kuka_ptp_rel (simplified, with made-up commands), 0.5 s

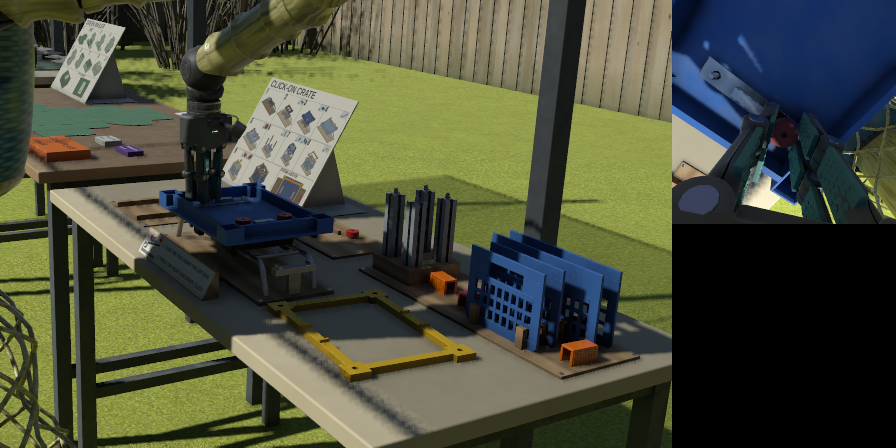R joints 99 19 62 121 -96 -64 165, 524 67 130, 1 0 -100, -90 -43 -1, 23. Torso joints 703. Base. Camera -112 -1554 562, 48 83 -27, 87 -49 5

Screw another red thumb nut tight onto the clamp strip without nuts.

PTP_REL {A1 0.28, A2 -0.31, A3 -0.53, A4 -0.15, A5 0.08, A6 0.60, A7 -10.46}
GRIP(38.1)
